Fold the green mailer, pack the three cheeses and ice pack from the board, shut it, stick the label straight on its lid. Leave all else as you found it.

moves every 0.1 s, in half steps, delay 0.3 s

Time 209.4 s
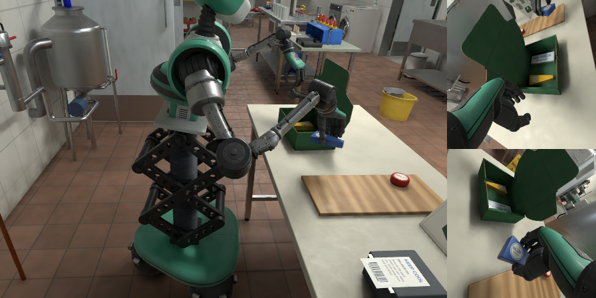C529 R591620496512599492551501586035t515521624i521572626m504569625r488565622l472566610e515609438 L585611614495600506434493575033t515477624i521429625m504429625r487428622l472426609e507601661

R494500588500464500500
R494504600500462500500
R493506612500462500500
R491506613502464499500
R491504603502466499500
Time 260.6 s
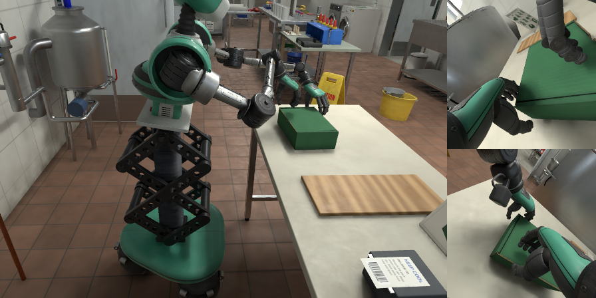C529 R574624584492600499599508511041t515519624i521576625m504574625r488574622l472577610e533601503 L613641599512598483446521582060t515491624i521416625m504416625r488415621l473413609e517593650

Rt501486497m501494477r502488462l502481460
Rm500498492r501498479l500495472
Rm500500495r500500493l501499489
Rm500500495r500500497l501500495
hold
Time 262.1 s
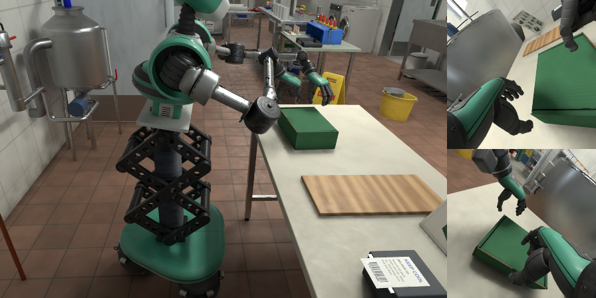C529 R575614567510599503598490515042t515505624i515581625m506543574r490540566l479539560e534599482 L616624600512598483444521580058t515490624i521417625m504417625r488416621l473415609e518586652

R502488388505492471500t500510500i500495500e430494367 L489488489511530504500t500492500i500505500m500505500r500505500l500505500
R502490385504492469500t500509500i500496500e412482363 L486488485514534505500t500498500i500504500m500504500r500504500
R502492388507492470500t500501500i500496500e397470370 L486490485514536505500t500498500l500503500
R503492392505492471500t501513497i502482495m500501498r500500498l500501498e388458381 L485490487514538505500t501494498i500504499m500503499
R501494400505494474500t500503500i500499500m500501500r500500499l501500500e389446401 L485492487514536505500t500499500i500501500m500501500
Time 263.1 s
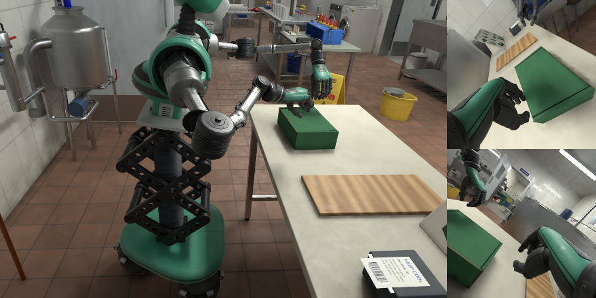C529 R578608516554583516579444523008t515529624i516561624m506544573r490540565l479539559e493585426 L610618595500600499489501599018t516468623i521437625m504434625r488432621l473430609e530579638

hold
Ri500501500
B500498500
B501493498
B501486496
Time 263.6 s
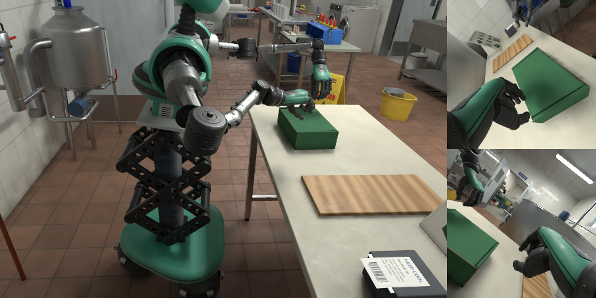C529 R578608515555582516579443523013t515528625i515566625m506544575r490540566l478539560e492584425 L609618595500600500491500600026t515474624i521433625m504433625r488432621l473430609e530578638

B502477494
B503468492
B503460490
B503454488
B504448486
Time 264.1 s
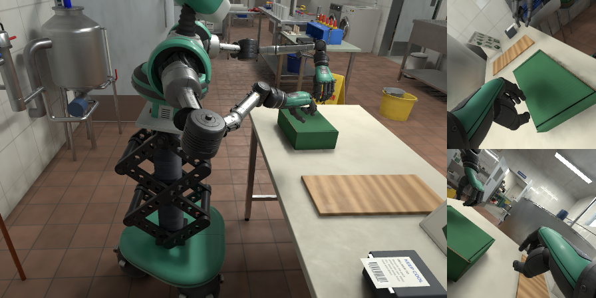C529 R578608505555582515579443522013t515527625i515566625m506544575r490540566l478539560e491584416 L611618584500600500492500600026t515474624i521433625m504433625r488432621l473430609e533578628

B505443485
B505438484
B505434483
B505431482
B505429482
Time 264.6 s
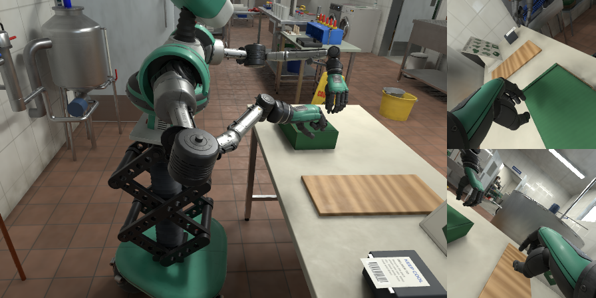C529 R578608466556582512580443517013t515527625i515566625m506544575r490540566l478539560e486584387 L616618544500600500498500600026t515474624i521433625m504433625r488432621l473430609e539578596

B505429481
B505429481
B505431482
B505433483
B505437484
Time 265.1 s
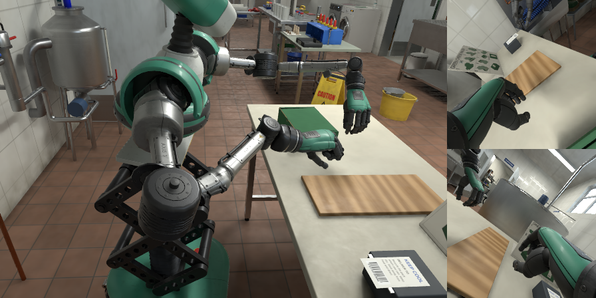C529 R576608425557582509581443512013t515527625i515566625m506544575r490540566l478539560e478584348 L618618501500600500504500600026t515474624i521433625m504433625r488432621l473430609e545578554

B505441485
B504447486
B504453487
B503460489
B503467491
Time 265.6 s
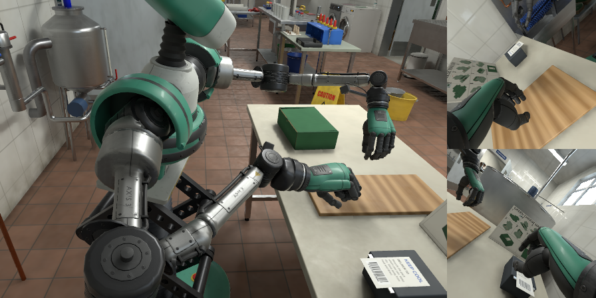C529 R571608386557582506582443507013t515527625i515566625m506544575r490540566l478539560e470584315 L617618459500600500510500600026t515474624i521433625m504433625r488432621l473430609e548578517

B502475494
B502483496
B501491498
L501500504
hold
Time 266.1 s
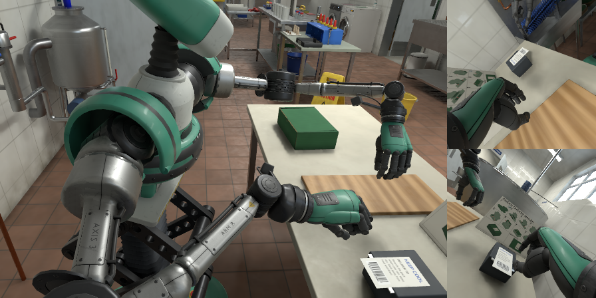C529 R568608367557582504582443505013t515527625i515566625m506544575r490540566l478539560e464584299 L616618439500600500513500599026t515474624i521433625m504432625r488432621l473430609e549578498

hold
hold
hold
R505528496502500486500
R508556497502500473500
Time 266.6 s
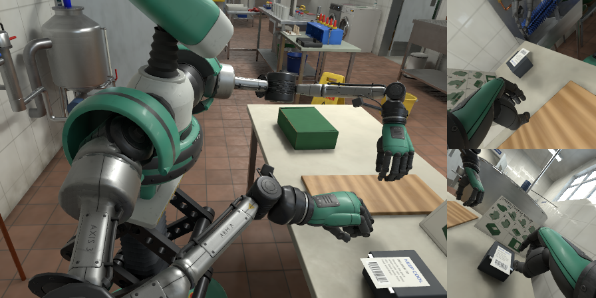C529 R568608367557582504582443505013t515527625i515566625m506544575r490540566l478539560e464584298 L616618438500600500513500599026t515474624i521433625m504432625r488432621l473430609e549578497

R508578497502500463500
R509580498502498460500
R512576499502498466500
R514564499501498472500e500558526
R518550501500500477500e510548525
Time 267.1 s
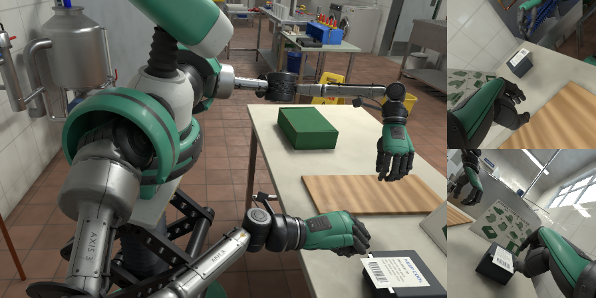C529 R571623366576564506564423504013t515527625i515566625m506544575r490540566l478539560e460593301 L616618438500600500513500599026t515474624i521433625m504432625r488432621l473430609e549578497

R522540503501500482500
R525526503500500487500
R525520503t500503500i500497500
R526510500500500497500t500507499i500495499m500499499r500500499
R524504502t500502500i500498500m500499500r499500500
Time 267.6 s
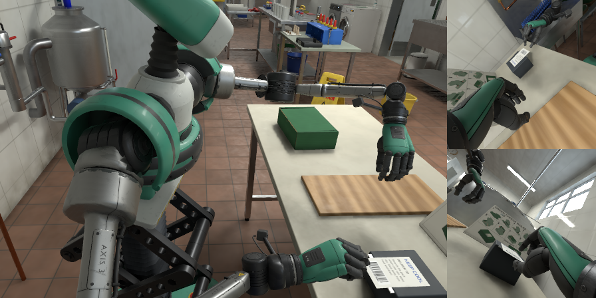C529 R576633366586551506551414503013t515527625i515566625m506544575r490540566l478539560e462605307 L616618438500600500513500599026t515474624i521433625m504432625r488432621l473430609e549578497

R521502501
R517500502
R510500500
Rr501500500
hold
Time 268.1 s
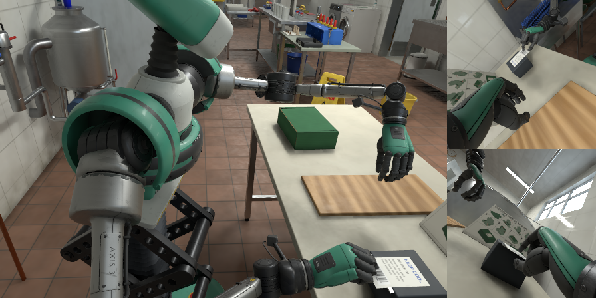C529 R582635367586550507550413503008t515530625i515563625m506543574r489540566l478539560e466609310 L616618438500600500513500599026t515474624i521433625m504432625r488432621l473430609e549578497

Rt500503500i500497500
Rt500506500i500495500
Rt500506500i500495500
Rt500506500i501495500
Rt500506500i501495500
Rt500505500i501495500
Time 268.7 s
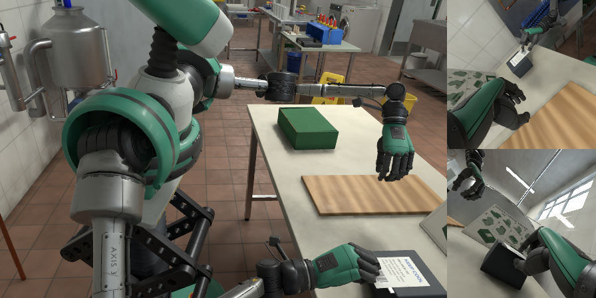C529 R582635367586550506550413503003t515534625i516560626m506543574r490540566l478539560e466609310 L616618438500600500513500599026t515474624i521433625m504432625r488432621l473430609e549578497

Rt500505500i500496500
Rt501509497i501491497m500500499r500500499l501500499
Rt502517493i503483493m500500497r500500497l501500497
Rt503523489i505476488
Rt502520491m500500497r500500497l501500497
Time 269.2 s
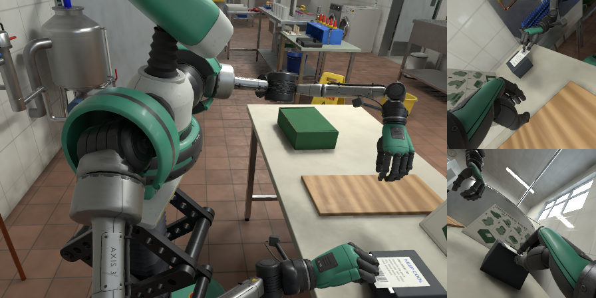C529 R582635367586550506550413503000t515539625i516556627m506543574r490540566l478539560e466609310 L616618438500600500513500599026t515474624i521433625m504432625r488432621l473430609e549578497

Rt502519491m500500497r500500497l501500497
R500496500t502518492i504478490m500500497
R500490500m500500497r500500497l500500498
R501482502i504478489m500500497l500500498
R501476502m500500497r499500497l500500498
